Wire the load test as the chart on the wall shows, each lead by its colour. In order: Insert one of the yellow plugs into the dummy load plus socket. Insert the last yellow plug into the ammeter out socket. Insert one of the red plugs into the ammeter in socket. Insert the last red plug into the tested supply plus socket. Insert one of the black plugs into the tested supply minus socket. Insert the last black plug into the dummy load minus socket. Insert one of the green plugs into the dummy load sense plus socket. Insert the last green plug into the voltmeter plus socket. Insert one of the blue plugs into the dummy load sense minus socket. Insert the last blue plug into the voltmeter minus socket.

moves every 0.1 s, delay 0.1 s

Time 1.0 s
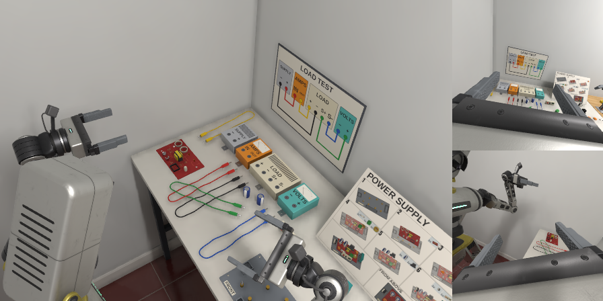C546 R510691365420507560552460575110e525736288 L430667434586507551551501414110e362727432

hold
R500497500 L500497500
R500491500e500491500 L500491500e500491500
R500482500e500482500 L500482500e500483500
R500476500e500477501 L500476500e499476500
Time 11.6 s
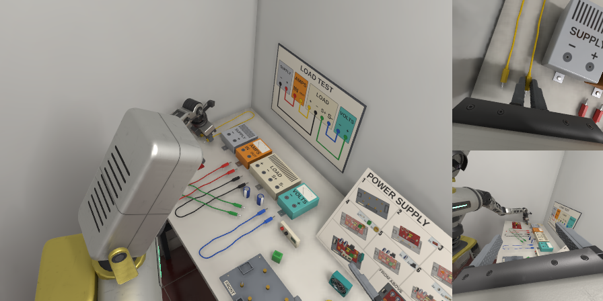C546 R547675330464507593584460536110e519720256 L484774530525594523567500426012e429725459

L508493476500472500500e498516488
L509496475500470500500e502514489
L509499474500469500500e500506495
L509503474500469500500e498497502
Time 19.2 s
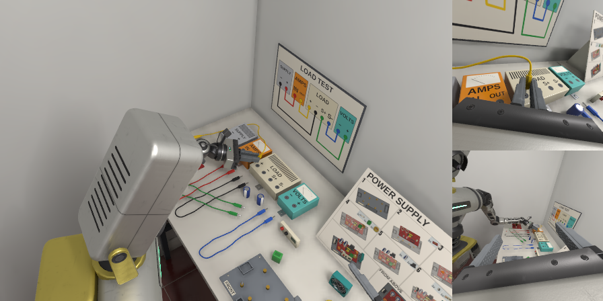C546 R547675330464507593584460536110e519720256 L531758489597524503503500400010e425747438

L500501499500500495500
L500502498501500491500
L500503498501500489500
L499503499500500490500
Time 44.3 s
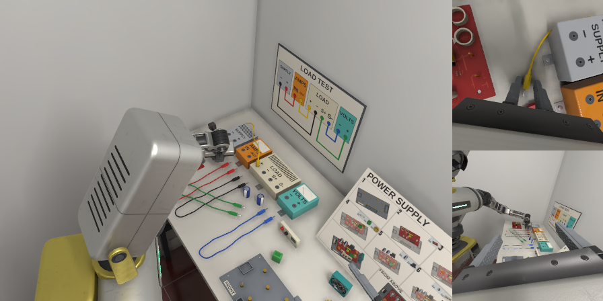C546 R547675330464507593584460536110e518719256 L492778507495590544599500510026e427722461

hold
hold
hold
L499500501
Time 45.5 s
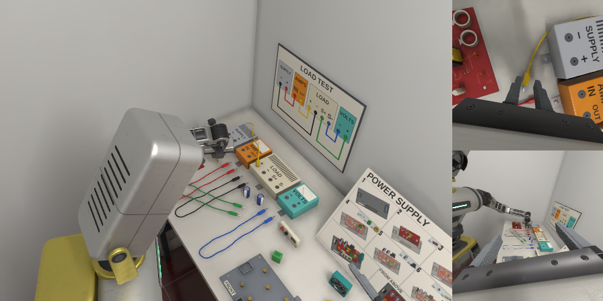C546 R547675330464507593584460536110e518719256 L492772506497593537600500509026e426720462

L499474506470501498500
L499484509472501497500
L499496510477502498500
L499503510480502499500
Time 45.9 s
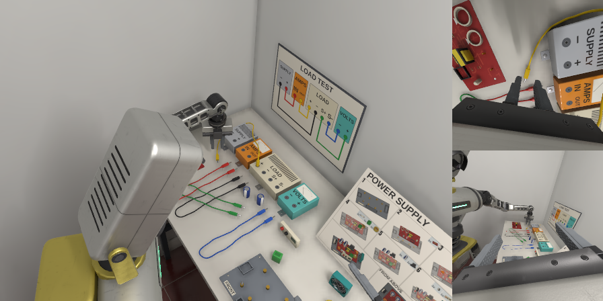C546 R547675330464507593584460536110e518719256 L492764509500600498600500507026e433714466

L499505507481501499500
L500507503483500499500
L500506500489500499500
hold
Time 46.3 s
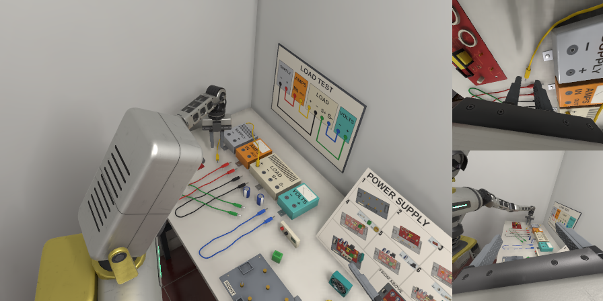C546 R547675330464507593584460536110e518719256 L492766511502596471600500506026e451711466

L499500500499500500500
hold
hold
L501502500
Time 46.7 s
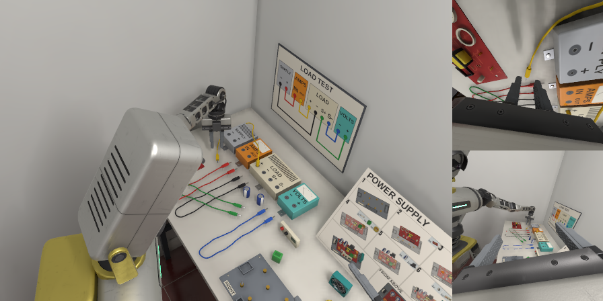C546 R547675330464507593584460536110e518719256 L491766511502595468600500505026e454709466

L500506499
L500512498501500500500
L500520496501499500500
L501526494
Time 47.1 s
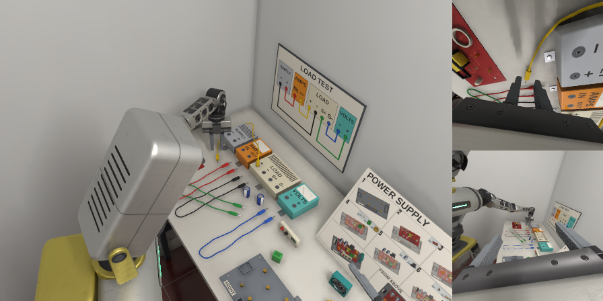C546 R547675330464507593584460536110e518719256 L491770510502595469600500506026e454710465

L501522494
L500515496
L500507498
L500502499
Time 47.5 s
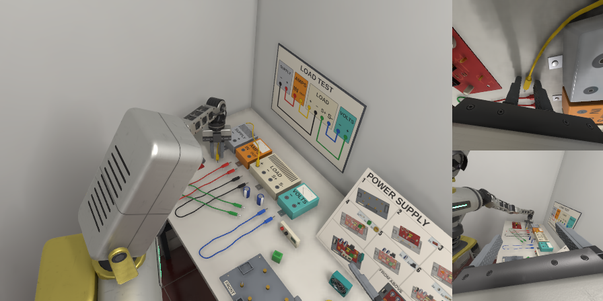C546 R547675330464507593584460536110e518719256 L492778508502595470600500506026e453714464

hold
L500500500500500500474
hold
hold
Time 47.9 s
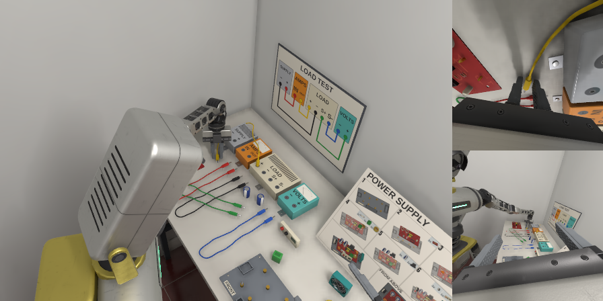C546 R547675330464507593584460536110e518719256 L492779508502595470600500506011e453715464

hold
L500500500
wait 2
L500495500
L500490500501501499500
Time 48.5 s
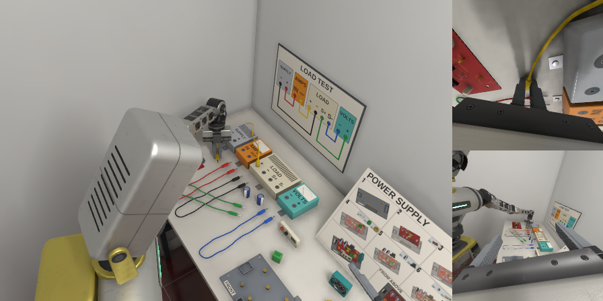C546 R547675330464507593584460536110e518719256 L492779508502595469600500506010e453715464

L501482500505504495500
L503476500509509491500e462504503
L505474499513513488500e460505500
L507475499516516485500e459504498
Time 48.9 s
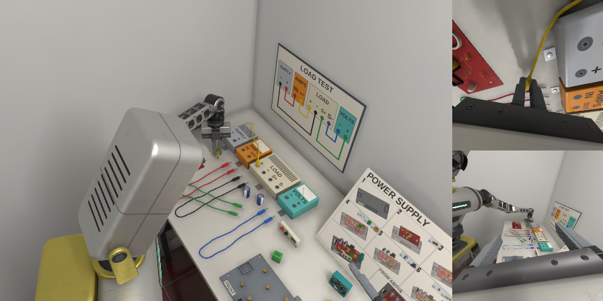C546 R547675330464507593584460536110e518719256 L492771508507597477600493499010e443715465

L509475498518518483500e461504496
L513474497520520482500e466509491
L517474497521522480500
L520475496522523479500
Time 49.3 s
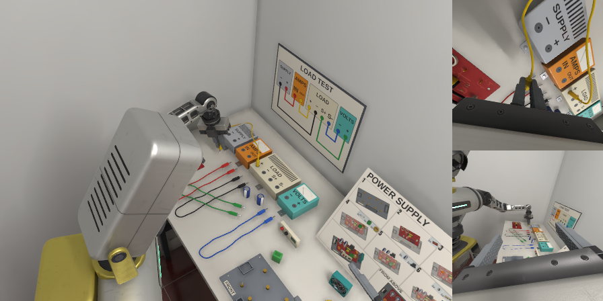C546 R547675330464507593584460536110e518719256 L497760507527596499591474469010e426718463

L523478495523523479500
L526481495523522479500
L528485494522522479500
L530490493522523479500
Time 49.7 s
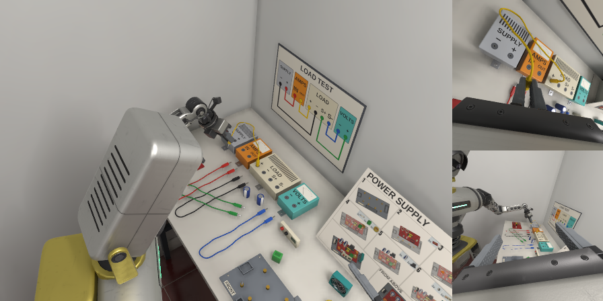C546 R547675330464507593584460536110e518719256 L506750505558580515564467431010e418726456

L530497493523523479500
L529505493523522479500
L525513494522521480500
L517521496520519482500e521524481
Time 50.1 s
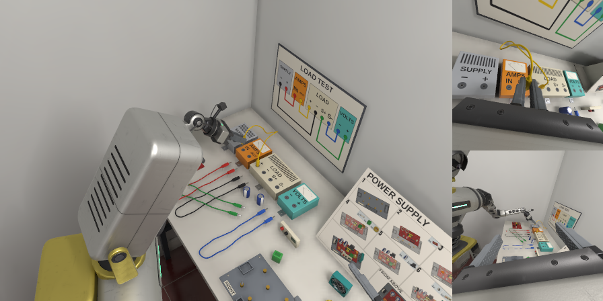C546 R547675330464507593584460536110e518719256 L519749502584553513527480406010e420735449

L509523497516515486500e521520483
L503517498509509492500
L501510499
L500505500
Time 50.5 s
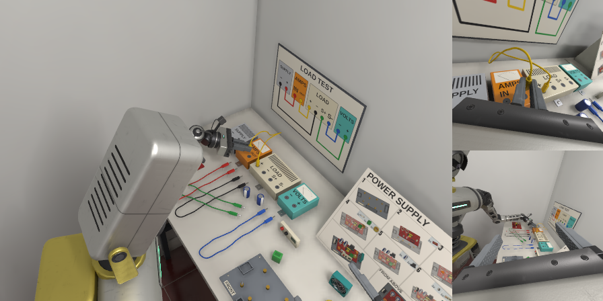C546 R547675330464507593584460536110e518719256 L524757501595532503503499400010e427743442

hold
hold
hold
L500499500501500500500
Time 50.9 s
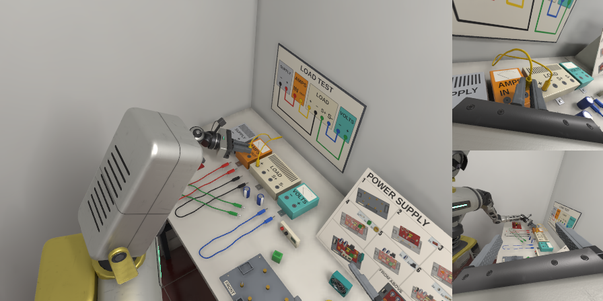C546 R547675330464507593584460536110e518719256 L524759501595532502503499400010e428743442

hold
hold
hold
hold
